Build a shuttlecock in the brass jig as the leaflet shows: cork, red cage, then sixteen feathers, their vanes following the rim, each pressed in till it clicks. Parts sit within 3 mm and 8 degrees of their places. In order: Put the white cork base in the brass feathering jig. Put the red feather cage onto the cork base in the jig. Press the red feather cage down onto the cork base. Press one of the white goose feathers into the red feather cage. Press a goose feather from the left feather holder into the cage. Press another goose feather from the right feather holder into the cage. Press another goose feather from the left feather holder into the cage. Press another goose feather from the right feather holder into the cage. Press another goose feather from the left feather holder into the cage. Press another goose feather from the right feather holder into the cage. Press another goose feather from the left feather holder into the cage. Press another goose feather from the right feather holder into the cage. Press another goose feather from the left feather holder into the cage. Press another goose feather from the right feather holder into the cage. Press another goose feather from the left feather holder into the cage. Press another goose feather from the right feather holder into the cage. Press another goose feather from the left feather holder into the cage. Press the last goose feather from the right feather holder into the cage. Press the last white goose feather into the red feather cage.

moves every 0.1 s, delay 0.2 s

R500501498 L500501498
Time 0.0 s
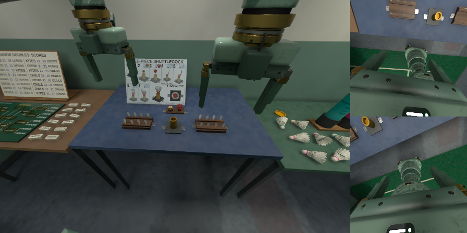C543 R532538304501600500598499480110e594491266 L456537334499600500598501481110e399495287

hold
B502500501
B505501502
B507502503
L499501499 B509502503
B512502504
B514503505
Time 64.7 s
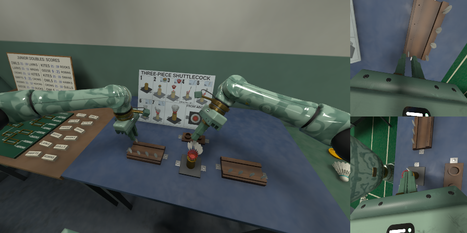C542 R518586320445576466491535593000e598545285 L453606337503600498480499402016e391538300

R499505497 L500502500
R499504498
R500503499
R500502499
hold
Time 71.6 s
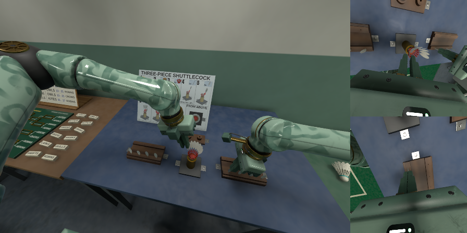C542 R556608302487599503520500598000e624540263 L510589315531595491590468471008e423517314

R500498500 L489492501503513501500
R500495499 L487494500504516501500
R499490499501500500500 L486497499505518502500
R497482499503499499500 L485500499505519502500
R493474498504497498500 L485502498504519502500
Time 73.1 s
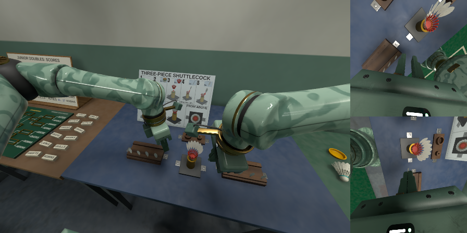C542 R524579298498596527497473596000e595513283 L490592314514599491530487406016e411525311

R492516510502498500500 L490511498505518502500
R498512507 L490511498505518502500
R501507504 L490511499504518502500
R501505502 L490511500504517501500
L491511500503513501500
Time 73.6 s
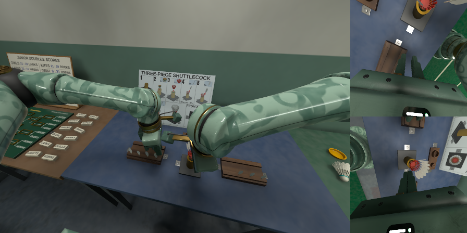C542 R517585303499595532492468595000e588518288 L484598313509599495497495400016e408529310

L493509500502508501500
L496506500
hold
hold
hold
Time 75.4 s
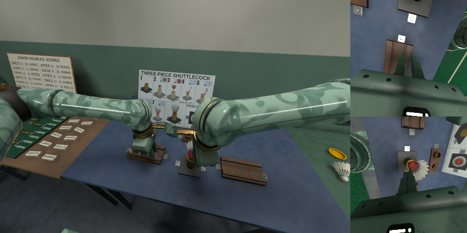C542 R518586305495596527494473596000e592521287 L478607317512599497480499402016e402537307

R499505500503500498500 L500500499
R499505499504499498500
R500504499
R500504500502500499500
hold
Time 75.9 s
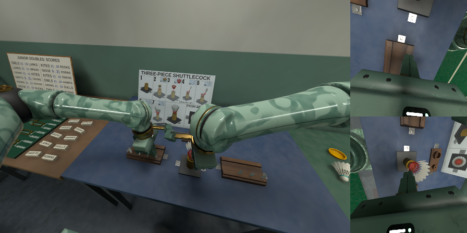C542 R517589305496595530492470595000e591522288 L478608317512599496480499402000e402537308

R500502500
hold
hold
R500501500500500500510 L500498500
R500500500500500500509 L500495500
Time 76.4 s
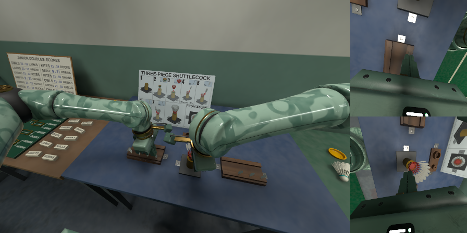C542 R517590305497595531493468595000e590522288 L478608317512599497480499402000e402537308

R500498500 L500490499501500500500
R500495498 L501483498502501499500
R502493496499501500500 L505473495505502498500
R506491495498501500508 L509465492507502497500e499477498
R516491494497503501500 L517460487508503496500
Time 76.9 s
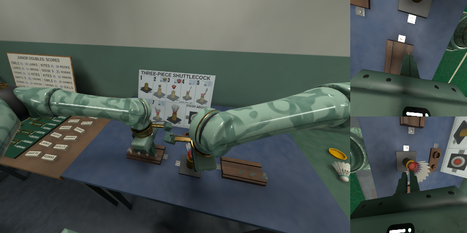C542 R518589304497595531493469595008e590521288 L479603316513599498479501402000e401533307

R528493492495505502500 L525459483509504496500
R540500491492507503500 L534463479510504496500
R548506491490508503500 L540471478510504496500
R551513492490508503500 L543483481509504496500
R551518493490508503500 L543495485508504496500
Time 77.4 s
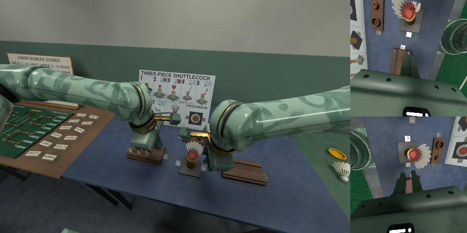C542 R531586301496597522502478597016e607522278 L491583309521597514474520405000e411519310

R548522494490509503500 L536506491506503496500
R543524496491508503500 L526514497505502497500
R533522497493506502500 L515515502
R524519497495504501500 L507513504
R514512498497503500500 L502509503
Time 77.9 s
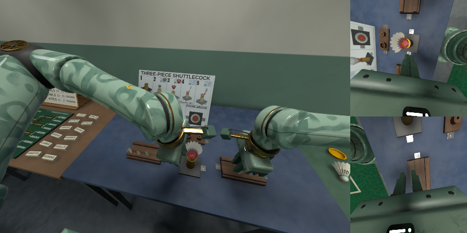C542 R556597298492600506517496598016e625532261 L510584304526593525470533410000e429519316

R506506499 L500505502
R501502499500500500500 L500502500
L500501500
hold
hold
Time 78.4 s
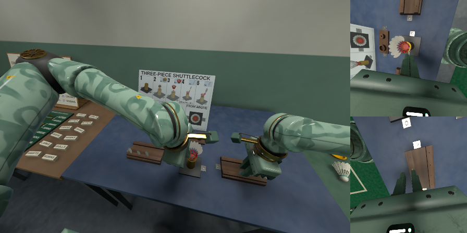C542 R562602297491600502520500598016e627535258 L511587305527593525471533410000e430521316

hold
R501500501500500499500 L500499500499501500500
R503502503499500498500
R505505505499500497500 L501500501498501499500
R506507505499500497500 L501501501498501499500
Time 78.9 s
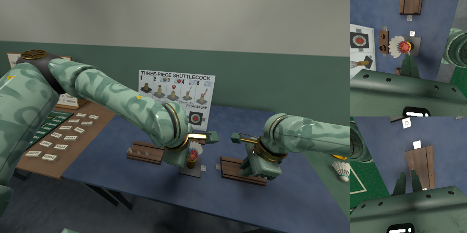C542 R562602298492600502520499598016e626534259 L511587305527593524470532410000e429522316

R506507505500500497500 L501503501
R504508503500500498500 L501504501
R501507501 L501506501
R500505500500500499484 L501506501
L500506501500500499500
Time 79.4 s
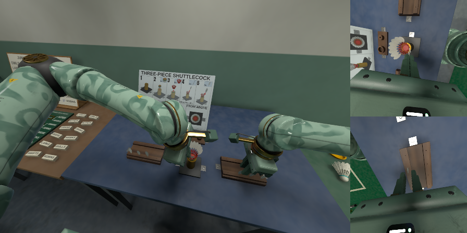C542 R565606300497600501520500598016e625536261 L512589306528593522469530410000e429524317

R500501499 L500505501
hold
hold
L501503501500499500500
hold
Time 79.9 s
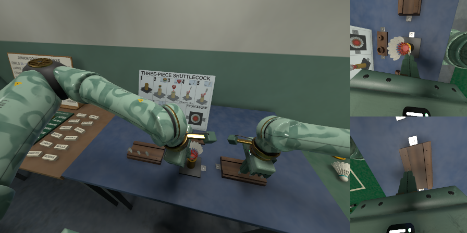C542 R565607300498600501520499598000e625536261 L512591307529593522470531410000e429526317

hold
R500499500 L500502501500500500510
R500496500 L500501501500500500509
R500490500501499500500 L500499499
R498482499502497500500 L499495498
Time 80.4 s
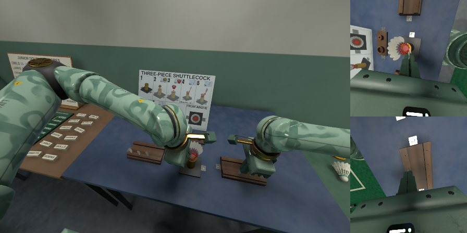C542 R564607300497600501520500598000e625536261 L512591306529593522470531410010e428526317

R493473498504493500500 L496493497
R486466497505489500500 L492492498499500501508
R477462497507485500500 L482491501497499503500
R469462497508483500500 L471493504494497504500
R462466497508483500500 L459499508492496506500
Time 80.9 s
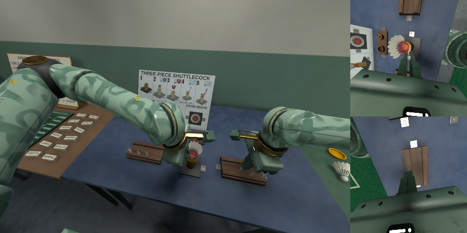C542 R560594299497600507508493599000e624528261 L509588306528594521470530409008e425523315

R457471498508483500500 L452506511491496507500
R454478500508483500500 L450514513491495507500
R452484501508483500500 L452520514490495508500
R453493504508484501500 L456524513490495508500
R456502507508485501500 L462525511492496507500
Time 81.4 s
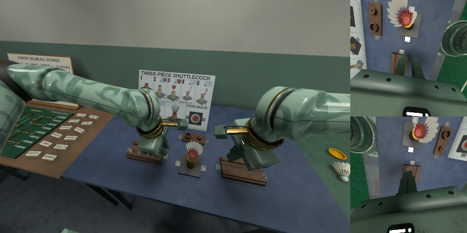C542 R539579299493598521476478595000e612519274 L487591311517598509475513404016e404526308

R467511509506488501500 L473521508494497505500
R478515509504492501500 L483515505497498503500
R489515508 L492509502
R496512505 L497504500
R500508503 L499500500500500500500
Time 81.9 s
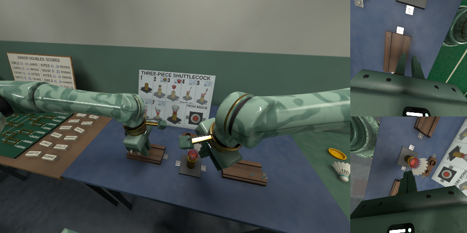C542 R521582302487595529457469585000e600524283 L471602315508600498480499402016e397531304

R501505502 L500499500
hold
R500501500
hold
hold
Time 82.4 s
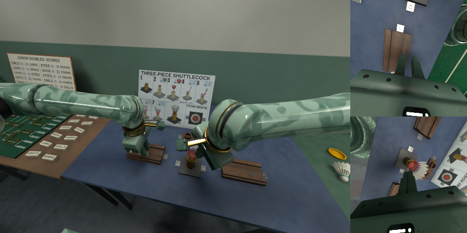C542 R520585304487595529457468585000e600526284 L471602315508600497480499402016e397532304

hold
L499501501
R501500500501499501500 L498503503
R501501500501499502500 L496505505499500499500
R500502500 L494506507499500498500
R499504500 L495508506
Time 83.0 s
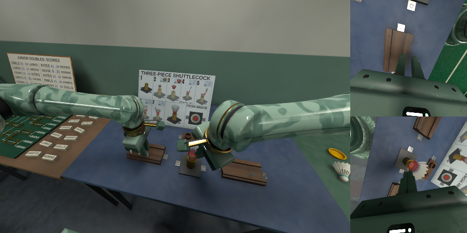C542 R521586304485594530457467584000e601527283 L470603317508600497480499402016e396533304

R499505501 L496509504500499499500
R500505502 L498508502500499499500
R500506502e501508501 L499506501
R499506501e499509502 L500503500
R499504501
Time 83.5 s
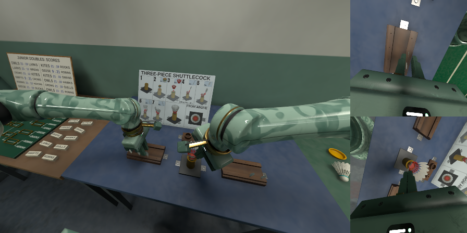C542 R520588305485594529457467584000e601530284 L468608319511599496481499402016e394536303

L500500499500500500484
R500502501
L500500500
hold
hold
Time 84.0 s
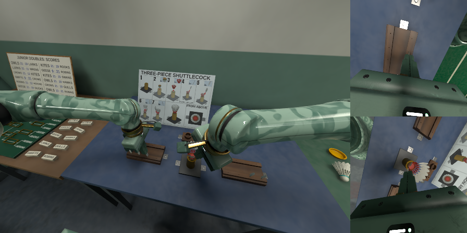C542 R520589305485594530457467584000e601531284 L468607319511599496481499402000e394536303

hold
R500502500500500500510 L500498500
R500501500500500500509 L500495500
R500499499 L500490499501501500500
R500495498 L501483498502503499500
R503493496500501500500 L505474496503507498500
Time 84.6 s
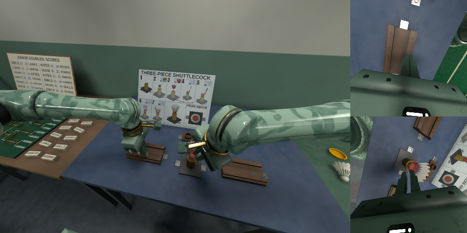C542 R520589305485594529457467584008e601531284 L468606319511599496481499402000e394534302

R507492495499503500508 L511466493505510496500
R517491493497506500500 L520461490506512495500
R527492491495510501500 L527461487507513495500
R537497491493513501500 L535465485508514495500
R544502491491515501500 L540471483508514494500
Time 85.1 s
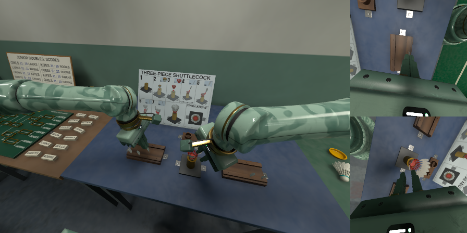C542 R525585303486595528463469587016e607527279 L475590316517599503465508407000e395527302

R547507491490516501500 L544479484507515494500
R547510491491517501500 L546488485507515494500
R546514492491517500500 L546499489507513494500
R545517493490517500500 L541508493506511495500
R543520494490517501500 L529514498503507496500
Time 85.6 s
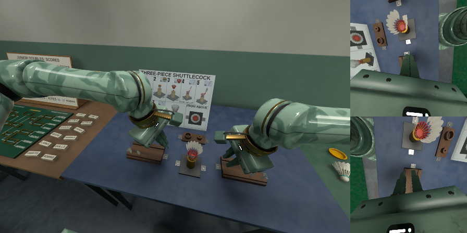C542 R548588298490598516490483598016e623529263 L497578308528595511444526421000e411522311

R540521495491516501500 L518515501502504497500
R532520495493512500500 L509513502
R523518496495508500500 L504510501
R513512498498505499500 L502506501
R506506499 L501503501
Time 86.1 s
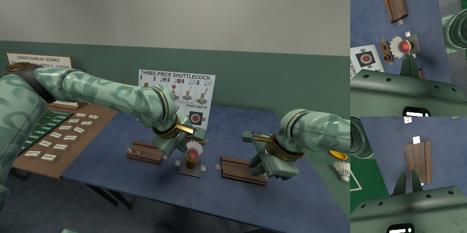C542 R569599296491600503517498599016e631535250 L509585308534593512438532428000e419528315

hold
R500500499500500500500
hold
hold
hold
R501501501
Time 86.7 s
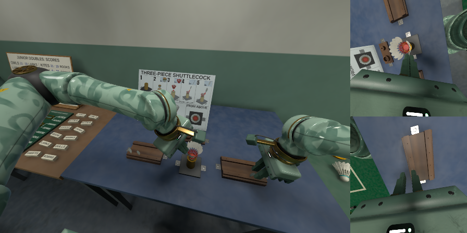C542 R571601295492600502520500598016e632535249 L509587308534593513438532428000e420529315

R503502503500500499500
R505505505499500498500 L500500500
R507507505499500497500 L500501500500500499500
R506509504 L500503500
R504509503 L501504500
R502507501500500499500 L502505501
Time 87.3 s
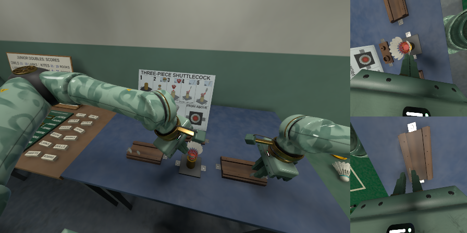C542 R574604297494600501520500598016e631537250 L509587308535593512439532428000e419530315

R500505500500500499484 L502506501
L501506501501500499500
L500505500
L500503500
hold
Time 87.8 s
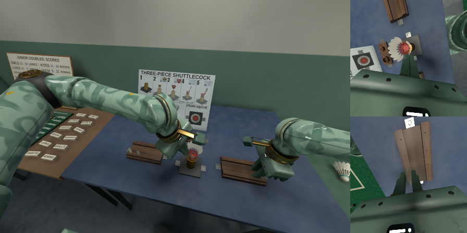C542 R575607298496600501520500598016e631538251 L510590309535593513439534428000e420532315

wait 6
R501501500
hold
hold
R501499500 L501502500500500500510
R500496500 L500501500500500500509
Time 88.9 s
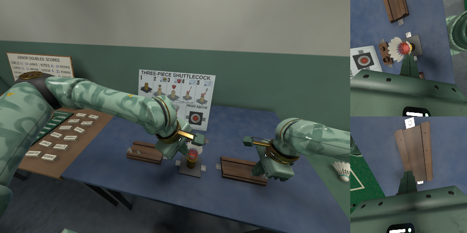C542 R575607298495600501520500598000e631538251 L510590309536592513439534429000e420532315

R500490500501498500500 L500499500
R499483500502495500500 L499496499
R495476499503491500500 L496493498499499500500
R489471499504487501500 L491491499498498501508
R483469499505484501500 L481491501497495503500
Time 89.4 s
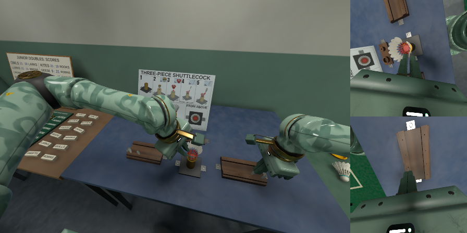C542 R574600298495600503513497599000e631535250 L509589308536593513439533428008e419531315

R479470500506482501500 L470493502496491505500
R474473500506482501500 L459498505494488506500
R471476501506482501500 L453502508492486507500
R468479501505482501500 L450508510492485508500
R467481502505482501500 L450513510492484509500
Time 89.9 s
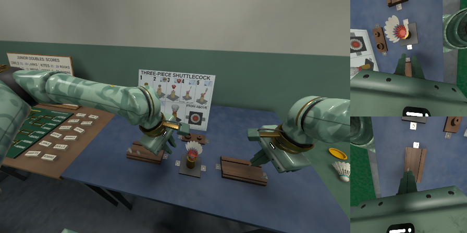C542 R562585298491599512482487597000e629529254 L493587310526596510450522416016e406527309

R465484502506482501500 L452518510492484508500
R464487503506482502500 L454521510492485508500
R464490504506482502500 L459523509492487508500
R464493505506482502500 L467522508494489506500
R464498506506482501500 L478517505496492504500
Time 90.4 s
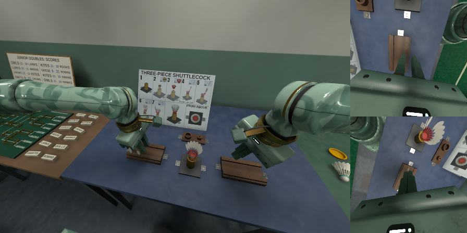C542 R544577300484597518451477584000e621526266 L468596315511599500473503404016e392530300

R465503507506482501500 L488511502
R469509509505485502500 L495505501500499501500
R474513509504488502500
R483515508503493501500
R491514506502497500500
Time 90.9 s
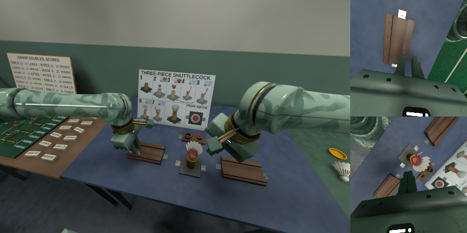C542 R526580304477595520430469564000e610531277 L461602317508600497480499402016e389533298

R496511503
R498507502
R499504501
hold
hold
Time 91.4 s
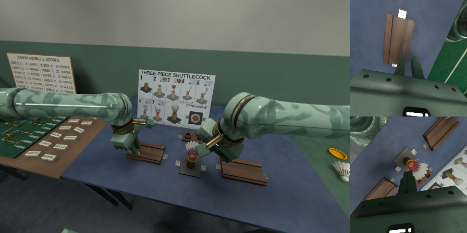C542 R523585306476595521428468561000e607535279 L462601317507600497480499402016e389533298

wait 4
L499501501500500501500
R500500500500499500500 L498503503
L497506506500500502500e504498503
R500501499499499500500 L496508507500500503500
R500502500 L497508506
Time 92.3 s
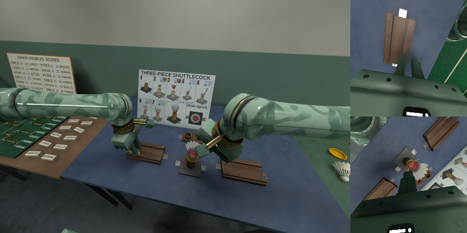C542 R523586306476595521428468561000e607535279 L461602318506600497480498402016e390533299

R499504501 L498509504500500502500
R499506501 L499507502
R499506501500501501500 L500505500501500500484
R499505502 L500502499
R499504501
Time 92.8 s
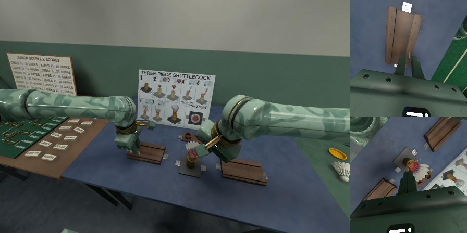C542 R523588306476595520427468561000e607537280 L460607320503600497480498402016e391534300

R499503500
R500502500 L500500500
hold
hold
R500501500499500500510 L500498500
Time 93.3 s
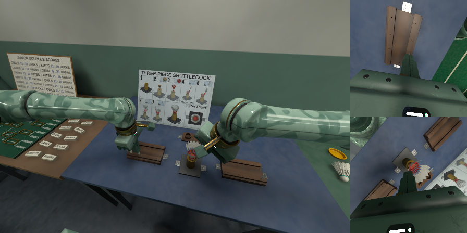C542 R523589307475595521428468561000e607538280 L460608321503600498480499402000e391534300

R500500500499500500509 L500495500
R500498499 L500489500500502500500
R501495498 L501483499501504499500
R503493497500501501500 L504476496502508497500
R507492496499503501508 L509470495503512495500
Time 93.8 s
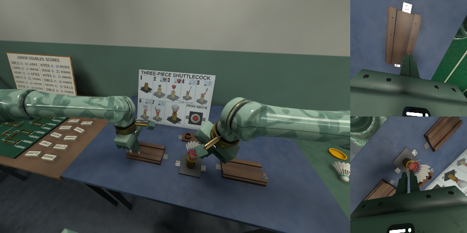C542 R523589307475595520428468562008e607538279 L460604320503600498478499402000e391532299

R514491494497507503500 L516467494503516494500
R522492492495511504500 L522468493503518494500
R529494491493514505500 L527471492504518494500
R533498491492515506500 L530474491504518494500
R533501491492516506500 L532478490504517494500
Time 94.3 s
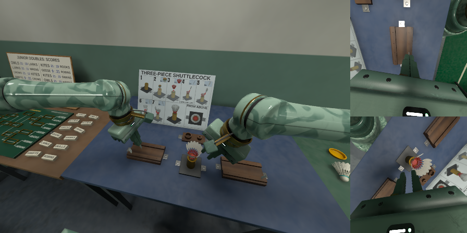C542 R530585304473595518438468572016e616536272 L468589318513599501455507411000e391527299

R533503491491516506500 L535482491504517493500
R533505492491516506500 L537486491503518493500
R534506493492516506500 L538490491503518493500
R534508493492516506500 L539494492504518493500
R533509493492517506500 L538499493504517493500
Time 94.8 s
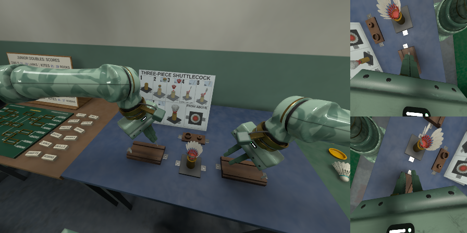C542 R548586300466593512465475591016e630538253 L486579314525597502430520431000e401525306

R532510493492517506500 L536506495503515494500
R531511493492516506500 L532513496503513495500e523513512
R531513494492516506500 L524516498502509496500e516512508
R530515494492516506500 L515515499501505497500e511512505
R527516494492514506500 L508512501
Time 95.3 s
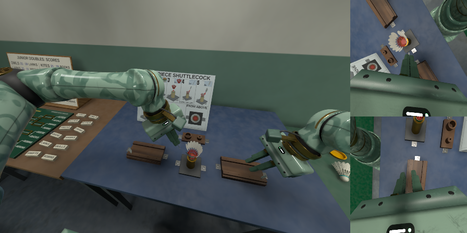C542 R566592296459591510497487599016e636541235 L505582311535594499416531455000e414531313

R524517495493512505500 L504509501
R518513497496509503500 L502505500
R511509497498505501500
hold
R501501500 L499500500
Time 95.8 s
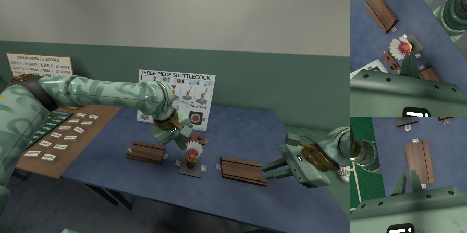C542 R578600294453588510519499598016e638542225 L508586311536593498416532457000e416534314

hold
L500500500
hold
hold
hold
hold
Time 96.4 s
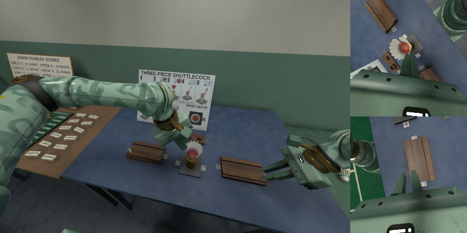C542 R579600294454588510520500598016e638542225 L508587311537593498416532457000e416534314

R499499499
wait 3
R501501501500500499500
R503503503500500498500
R504506504499500496500 L500500499
R505509505499500495500 L501500498499500499500
R505509505499500496500
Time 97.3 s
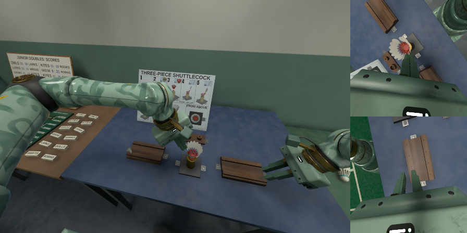C542 R580602295456589509520499598016e638542227 L508587311537593499416532457000e416534314

R503509503 L500501500
R501507500 L501503500
R501505499500501500484 L501505500
L502505500500500499500
R500500500 L502506500
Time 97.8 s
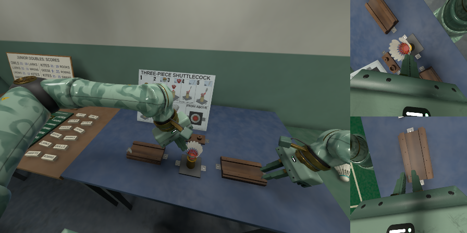C542 R581606296459591508520500598004e637543229 L509588311537593498416533457000e416535314

L501506500
L501504500
R500498500
R500496500
R500492500
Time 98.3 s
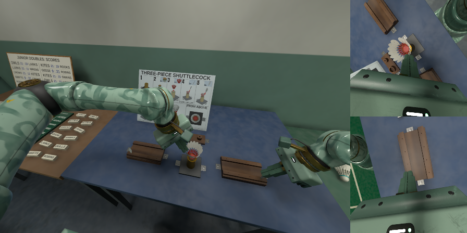C542 R581606296460591509520500598000e638543229 L510590311538592498416534457000e416537314

R500489500
R500490500
R500492500
hold
hold
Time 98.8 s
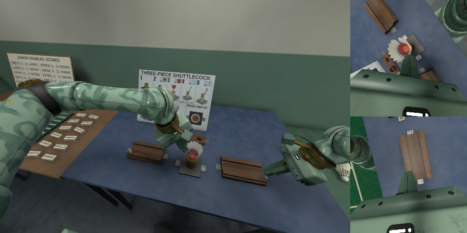C542 R581601296459591509521500598000e638542228 L510590311538592498416534457000e416537314

hold
R499496499500497500500 L500502500500500500510
R498491499501494500500 L500501500500500500509
R495483499502490501500 L499499500
R492477498503486502500 L498495499
R488474499504483502500e499492509 L495493499500499500500
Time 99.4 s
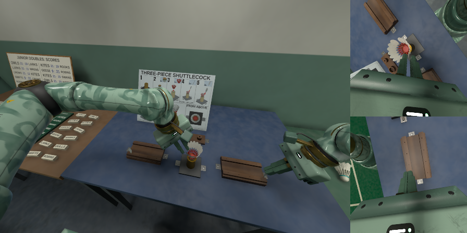C542 R581599296459591507515499599000e638541229 L510590311538592497416533457008e416537314

R484475500504481502500 L491492500499498500508
R480478501504481502500 L483491501496494500500
R477480501503481503500 L474492502494489500500
R476481501503481503500 L467495503492486500500
R475483501504482503500 L463498504491484500500
